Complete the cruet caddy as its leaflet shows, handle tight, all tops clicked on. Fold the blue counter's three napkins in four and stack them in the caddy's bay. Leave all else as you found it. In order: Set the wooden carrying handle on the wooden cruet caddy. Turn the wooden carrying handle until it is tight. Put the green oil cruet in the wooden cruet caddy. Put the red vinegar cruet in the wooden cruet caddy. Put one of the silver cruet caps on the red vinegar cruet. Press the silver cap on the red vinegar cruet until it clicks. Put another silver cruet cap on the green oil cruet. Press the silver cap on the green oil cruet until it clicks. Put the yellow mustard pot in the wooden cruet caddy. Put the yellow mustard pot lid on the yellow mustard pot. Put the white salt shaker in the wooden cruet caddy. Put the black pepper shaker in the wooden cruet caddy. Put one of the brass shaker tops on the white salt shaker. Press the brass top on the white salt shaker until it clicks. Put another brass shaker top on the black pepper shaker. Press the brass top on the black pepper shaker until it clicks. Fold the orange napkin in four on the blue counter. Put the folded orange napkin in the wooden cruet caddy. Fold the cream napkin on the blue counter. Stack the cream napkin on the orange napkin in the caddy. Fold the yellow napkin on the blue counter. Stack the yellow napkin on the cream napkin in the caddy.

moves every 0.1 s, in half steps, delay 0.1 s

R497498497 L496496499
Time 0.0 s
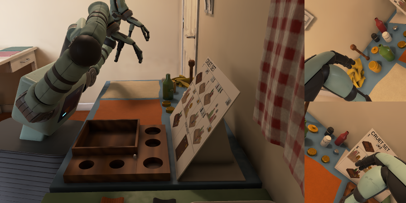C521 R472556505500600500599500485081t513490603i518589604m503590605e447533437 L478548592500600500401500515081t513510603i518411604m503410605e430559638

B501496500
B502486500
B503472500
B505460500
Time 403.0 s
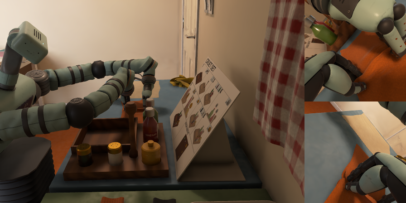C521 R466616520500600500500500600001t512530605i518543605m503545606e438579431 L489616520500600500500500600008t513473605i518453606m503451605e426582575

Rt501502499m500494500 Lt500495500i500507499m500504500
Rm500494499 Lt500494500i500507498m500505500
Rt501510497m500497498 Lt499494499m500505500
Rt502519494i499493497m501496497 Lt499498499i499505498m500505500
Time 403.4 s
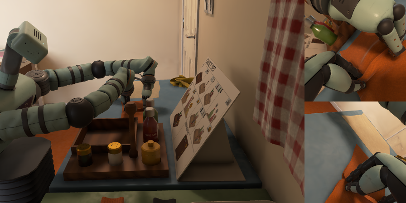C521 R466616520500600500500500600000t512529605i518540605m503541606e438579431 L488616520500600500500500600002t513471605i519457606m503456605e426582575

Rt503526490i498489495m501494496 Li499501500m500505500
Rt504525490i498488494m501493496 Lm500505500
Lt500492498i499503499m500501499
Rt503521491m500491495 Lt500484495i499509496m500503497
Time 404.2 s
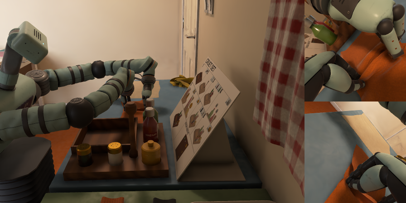C521 R466616520500600500500500600000t510536604i518536603m501544606e438579431 L488616520500600500500500600000t513469605i514457606m504459605e426582575

hold
hold
hold
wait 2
R497492497 L499490499
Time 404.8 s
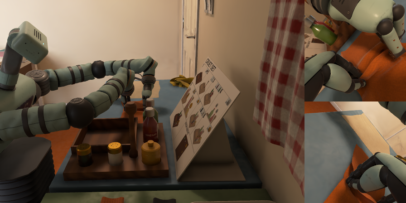C521 R466616520500600500500500600000t511537604i518537603m502544606e438579431 L489616520500600500500500600000t515469605i519457606m504459605e426582575

R497480497 L499480499
R499468499 L497468497
R497460497e497478509 L497460497
R494460497 L496458499
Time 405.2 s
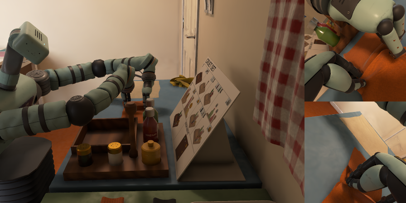C521 R466610520500600500500500600000t511537604i518537603m502544607e438575431 L489610520500600500500500600000t515469605i519457606m504458605e427579574

R496460499 L497462497
R499462499 L499462499
R499464499 L499464499
R497470497 L497470497
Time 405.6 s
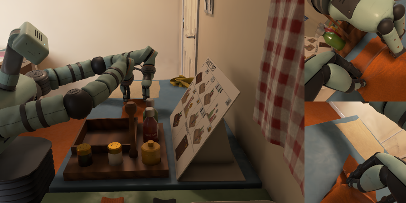C521 R466602520500600500500500600000t511538604i518537603m502544607e437571432 L489602520500600500500500600000t515469605i519457606m504458605e427576573

R497478497 L496480499
R497488497 L497488497
hold
hold
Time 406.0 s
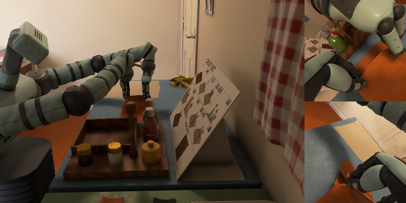C521 R466600520500600500500500600000t511538604i518537603m502544607e437570432 L489600520500600500500500600000t515469605i519457606m504458605e427574572

hold
hold
hold
L497498500
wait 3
R497486497 L496486496
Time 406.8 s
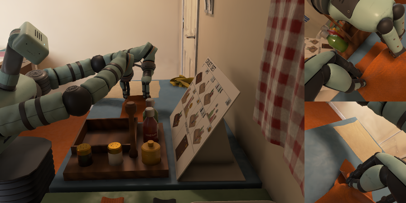C521 R466600520500600500500500600000t511538604i518537603m502544607e437570432 L489600520500600500500500600000t515469605i519457606m504458605e427574572

R496472496 L494472494
R493456493 L491456494
R491444492 L491444492
R489438489 L490438490
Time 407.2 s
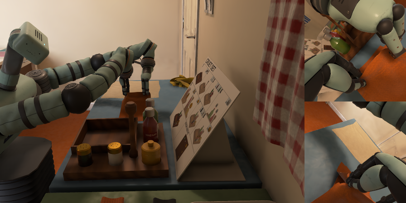C521 R465593520500600500500500600000t511538604i518537603m502544607e436565433 L488593520500600500500500600000t515469605i519457606m504458605e427570571

R489436486 L489438486e508480474
R487440479 L486440478e511488472
R483444469 L481444471e515486470
R477452461e498478467 L478452459
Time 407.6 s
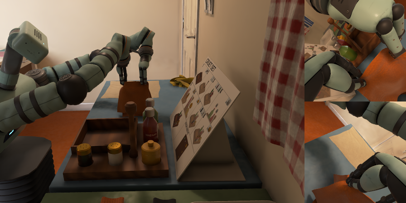C521 R463580516500600500500500600000t511538604i518537603m502544607e434558430 L486580516500600500500500600000t515469605i519457606m504458605e428566566

R475458454e498478459 L477458452
R472466445e499484449 L473466448
R471474441 L470474442
R472478442 L471478441
